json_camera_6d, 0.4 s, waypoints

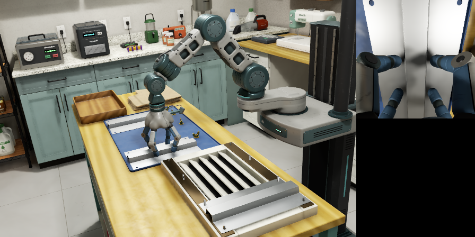R -63 113 1398, 9 92 37, -41 38 -83, 77, tips 0 -48 158, 48 0 157, 0 48 157, -49 0 157. Base. Camera 650, -9 -92 -37
{"arm": {"position": [-0.063, 0.113, 1.398], "rotation": [0.909, 0.075, -0.410, -0.406, 0.378, -0.832], "gripper": 0.077, "thumb": [0.000, -0.048, 0.158], "index": [0.048, 0.000, 0.157], "middle": [0.000, 0.048, 0.157], "ring": [-0.049, 0.000, 0.157]}, "base": [0.000, 0.000, 0.000]}

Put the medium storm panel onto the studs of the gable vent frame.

{"arm": {"position": [-0.063, 0.116, 1.400], "rotation": [0.913, 0.069, -0.403, -0.398, 0.375, -0.837], "gripper": 0.062, "thumb": [0.000, -0.040, 0.158], "index": [0.041, 0.000, 0.157], "middle": [0.000, 0.041, 0.157], "ring": [-0.042, 0.000, 0.157]}, "base": [0.000, 0.000, 0.001]}
